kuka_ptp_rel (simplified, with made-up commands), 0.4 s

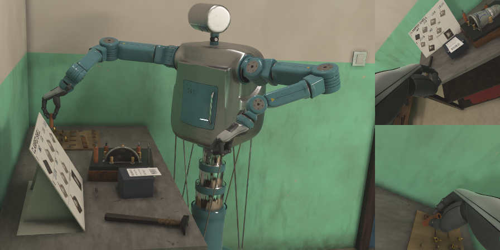R joints 103 55 -115 85 57 -73 98, 566 -457 1001, 1 -1 -100, 54 -84 2, 9, tips 16 36 125, 21 60 125, 4 60 126. L joints 33 97 -49 131 60 -37 33, 379 359 988, 0 0 -100, -95 30 0, 0, tips 33 -78 95, 29 -110 121, 5 -40 64. Torso joints 361. Base. Camera 1661 1331 1535, -72 -65 -26, -68 73 6

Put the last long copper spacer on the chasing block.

R: PTP_REL {A1 0.75, A2 -7.64, A3 2.60, A4 5.06, A5 0.93, A6 -5.16, A7 3.80}
R: GRIP(0.0)
L: PTP_REL {A1 0.00, A2 -0.03, A3 0.01, A4 -0.05, A5 0.05, A6 0.00, A7 -0.06}
